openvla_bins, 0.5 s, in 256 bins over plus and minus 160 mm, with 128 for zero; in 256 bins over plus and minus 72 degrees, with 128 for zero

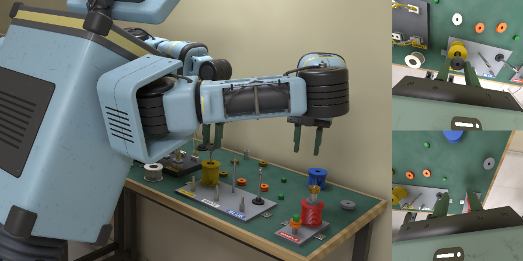R 298 50 1334, -4 95 31, 92 15 -35, 42. L 46 35 1431, -4 95 30, 73 24 -64, 33. Base. Camera 605, 3 -95 -30

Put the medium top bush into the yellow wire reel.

128 128 128 128 128 128 97 128 133 129 128 128 128 1 128 128 128
